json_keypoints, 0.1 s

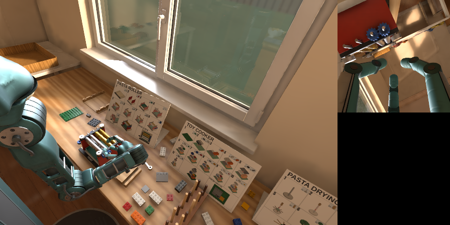R 316 142 183, -43 85 -31, -61 -2 80, 32, tips 0 -24 152, 21 12 152, -21 12 152. Base. Camera 161 -458 918, 49 59 -64, 81 -57 10
{"arm": {"points": [366.8, 39.7, 219.6, 331.6, 142.2, 161.9, 300.0, 141.4, 203.4], "thumb": [0.0, -24.2, 152.1], "index": [21.0, 12.1, 152.3], "middle": [-21.4, 12.3, 152.5]}, "base": [0.0, 0.0, 0.000]}

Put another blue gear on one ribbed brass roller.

{"arm": {"points": [374.3, 109.5, 279.1, 338.7, 196.5, 200.0, 299.3, 195.6, 233.8], "thumb": [0.0, -24.3, 152.1], "index": [20.6, 12.5, 152.3], "middle": [-21.6, 12.2, 152.4]}}
